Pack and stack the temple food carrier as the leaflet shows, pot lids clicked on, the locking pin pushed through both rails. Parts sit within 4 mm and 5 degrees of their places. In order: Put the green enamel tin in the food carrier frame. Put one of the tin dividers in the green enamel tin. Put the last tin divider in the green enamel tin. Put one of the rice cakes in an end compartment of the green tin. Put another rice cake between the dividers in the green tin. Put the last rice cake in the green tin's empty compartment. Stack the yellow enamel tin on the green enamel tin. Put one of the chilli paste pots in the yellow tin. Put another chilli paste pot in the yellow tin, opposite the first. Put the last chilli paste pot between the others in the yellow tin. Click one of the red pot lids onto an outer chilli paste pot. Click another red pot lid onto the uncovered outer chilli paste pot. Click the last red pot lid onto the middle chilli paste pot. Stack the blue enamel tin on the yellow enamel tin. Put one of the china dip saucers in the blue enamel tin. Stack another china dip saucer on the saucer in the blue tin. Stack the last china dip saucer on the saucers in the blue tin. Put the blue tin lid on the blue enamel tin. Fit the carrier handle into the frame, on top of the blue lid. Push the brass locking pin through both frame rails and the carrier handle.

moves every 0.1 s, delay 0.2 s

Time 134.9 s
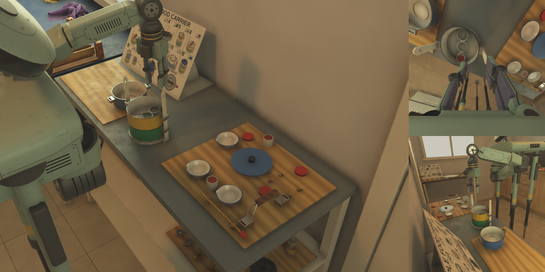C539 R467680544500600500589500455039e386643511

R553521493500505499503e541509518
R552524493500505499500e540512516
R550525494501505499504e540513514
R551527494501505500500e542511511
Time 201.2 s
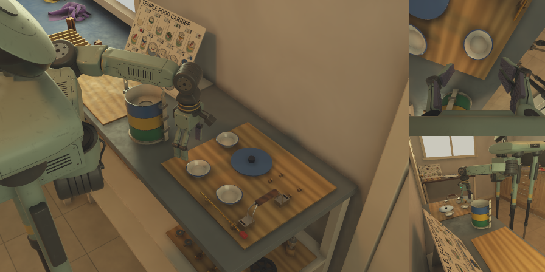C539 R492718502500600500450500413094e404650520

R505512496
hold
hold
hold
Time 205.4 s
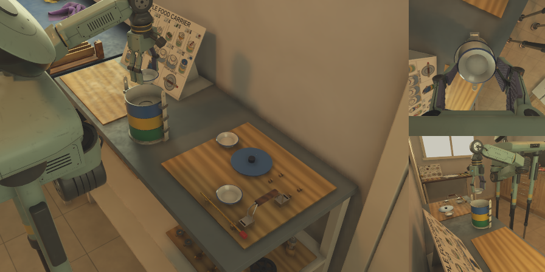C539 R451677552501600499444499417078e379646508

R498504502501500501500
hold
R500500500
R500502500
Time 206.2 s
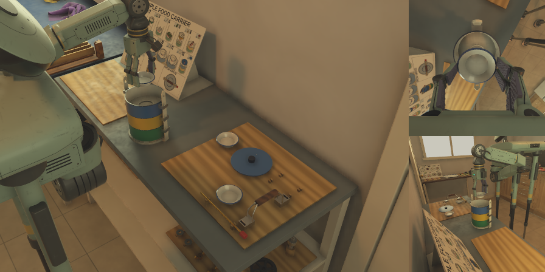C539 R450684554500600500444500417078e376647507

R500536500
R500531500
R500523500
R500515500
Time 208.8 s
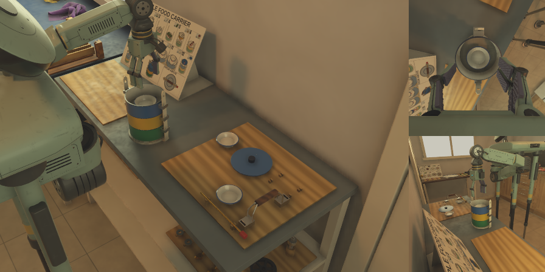C539 R457678552500600500444500417086e382643509

R546515488
R545522488500498500500
R543527488
R542531488500499499500
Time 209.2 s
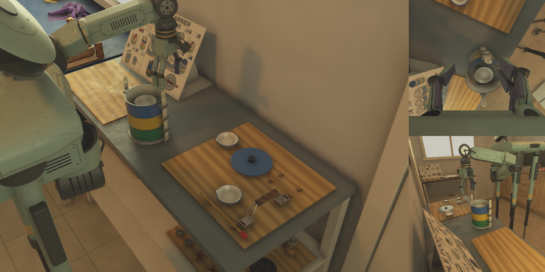C539 R476682548500600500446499416088e395643514

R541532489500499499503
R540531490500498499500
R541533489
R539533489500499500500
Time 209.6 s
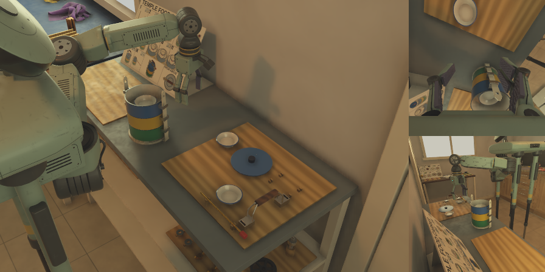C539 R494695543500600499448499414091e407647520

R538533490501499500500
R537534490501499499500
R534535491500499499500
R531535492500499499503
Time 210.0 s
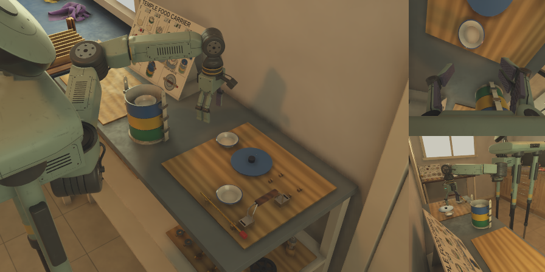C539 R510710538499600500450499414091e421653523

R523531493500499499500
R513523496
R505512499
hold
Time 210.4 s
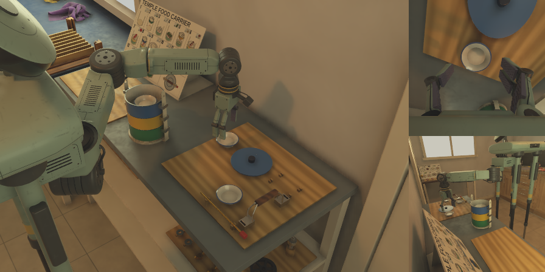C539 R520722536500600499451499413094e430659525

hold
hold
hold
hold
R500510500
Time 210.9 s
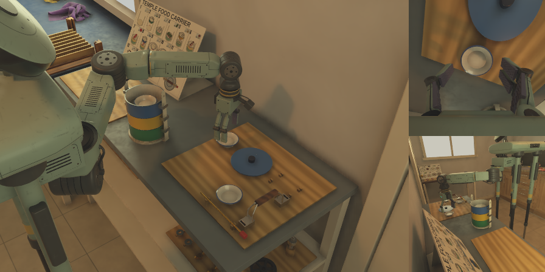C539 R520724536500600500451500413094e430660525

R499519500501500500500
R499522500
R500516500
R500509500
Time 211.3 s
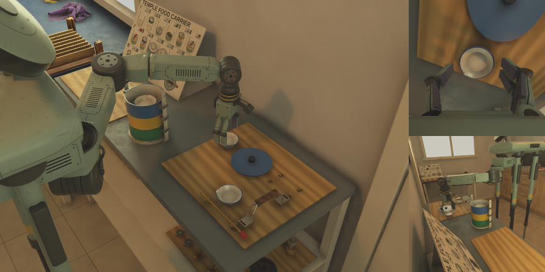C539 R520730536500600500451500413094e430662525

hold
R500500500
R500500500500500500481
hold
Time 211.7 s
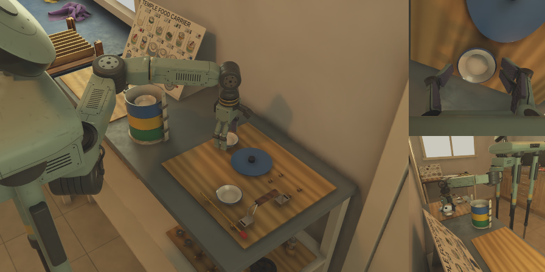C539 R520732536500600500451500413094e430664525

hold
hold
hold
hold
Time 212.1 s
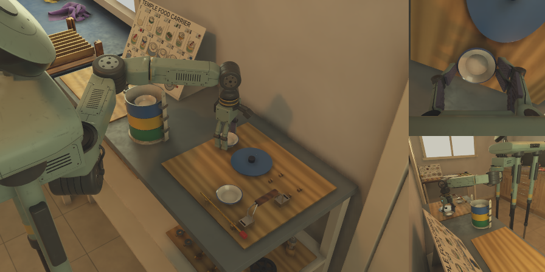C539 R520732536500600500451500413079e430664525

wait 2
R500491500
R500481500
R499471500
R498465500
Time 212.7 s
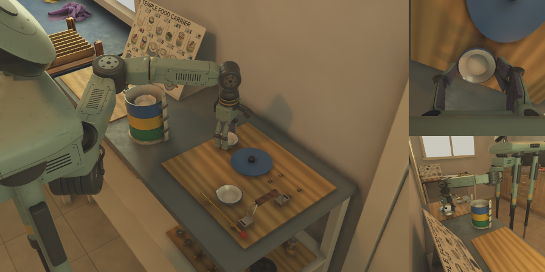C539 R520730536500600500451501413078e430662525

R496456502
R492450503
R487447503
R482449504499501501500
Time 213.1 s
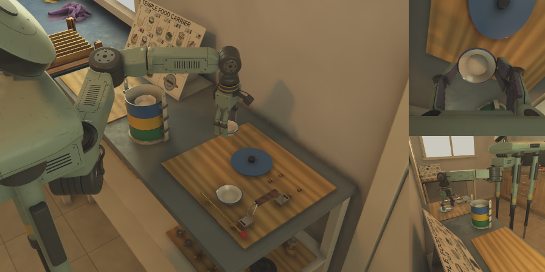C539 R519713536501600501451501413078e428653523

R475453507
R469458509
R462463511500501500500
R457469512500502500500
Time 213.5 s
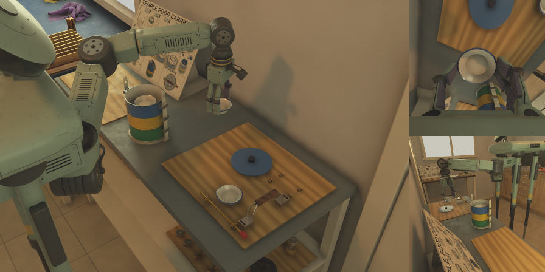C539 R510693538500600500450500413078e421644520

R454477513
R450482514500502501500
R449488514
R448491514499502500500
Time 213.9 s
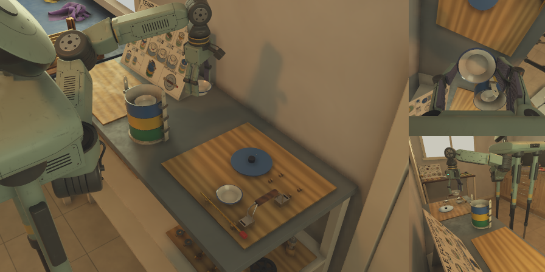C539 R491680543500600500448500414078e405641517

R448493514499502500500
R447495515
R449499514500501501500
R452503513500502501500
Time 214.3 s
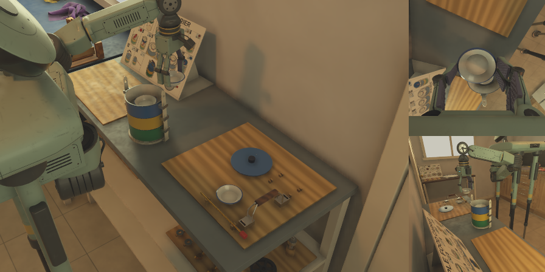C539 R469676549501600500446500416078e389642511

R464508510
R476512507
R490510503
R497504501
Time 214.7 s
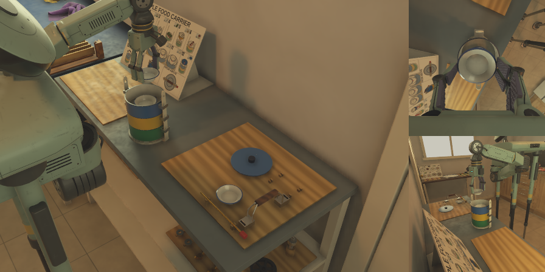C539 R451678554500600500444500417078e378646507

hold
hold
R500510500
R500520500500501500500
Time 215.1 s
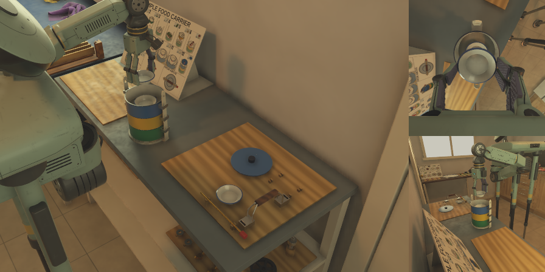C539 R450680554500600500444500417078e378646507

R500531500
R500535501
R500533500e493513500
R500529500
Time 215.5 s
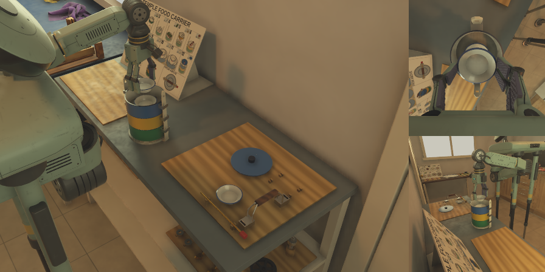C539 R450691554500600500443499418078e375652508

R500520500
R500514500
R500510500501500500500
R500509500
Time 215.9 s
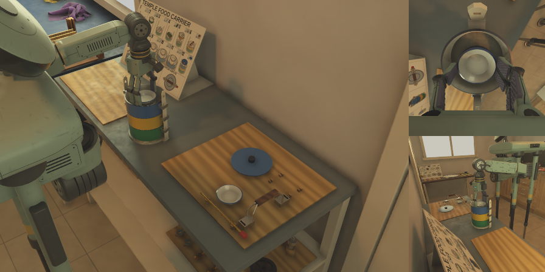C539 R450701554500600500443500418078e374656508

hold
hold
hold
R500500500500500500510
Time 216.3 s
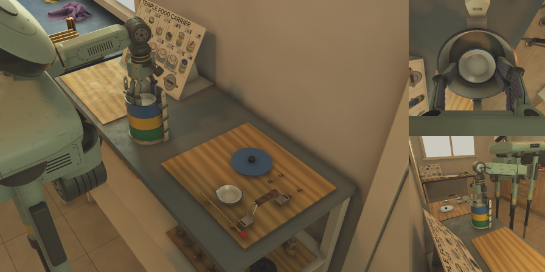C539 R450703554500600500443500418078e373657508

R500500500500500500506
hold
hold
hold
hold
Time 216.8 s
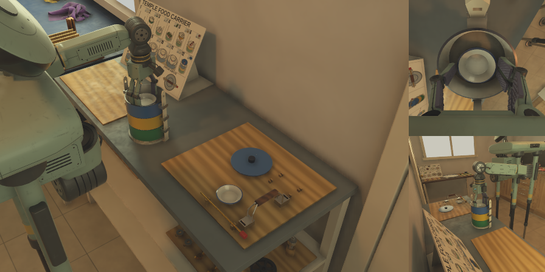C539 R450703554500600500443500418085e373657508

R500490500
R500479500
R500471499
R502470497500499500500
R511467487499496500500
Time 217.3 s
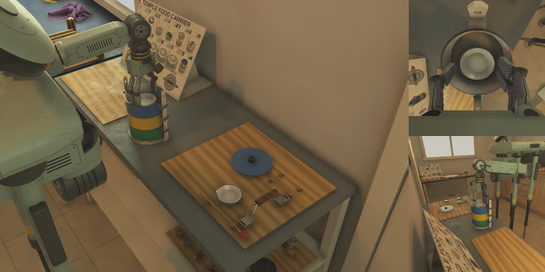C539 R450698554500600500443500418085e374653508

R520469476499493500503
R528478465500490500500
R532491460500488500500
R535502458500487500500
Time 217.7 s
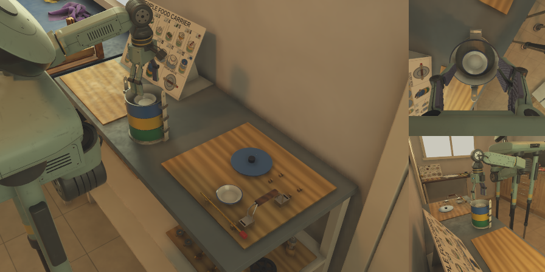C539 R456685547500600500450500414086e378645507

R536508457499487500500e517493506
R535511456499487500500e519496508
R535513458499488499500e521497509
R535515457499488499503e525505514
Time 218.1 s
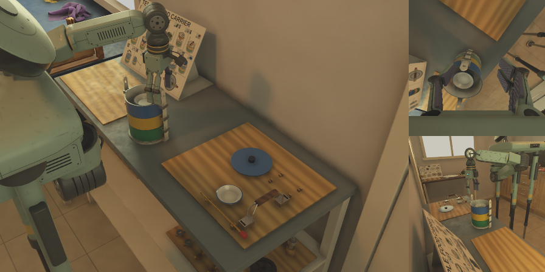C539 R470686530499600500467500406088e385641509

R534516458499488500500e528506515
R534517459500487500500e532508516
R534518458500487499500e536508515
R534519458499488499500e539507513
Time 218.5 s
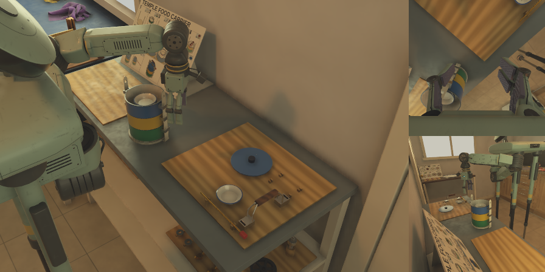C539 R485692512499600500484500401091e397642515

R533519460499488499500e542512513
R533520460500488500500e545509510
R533522460500488500503e547501504
R532524461500488499500e546507504
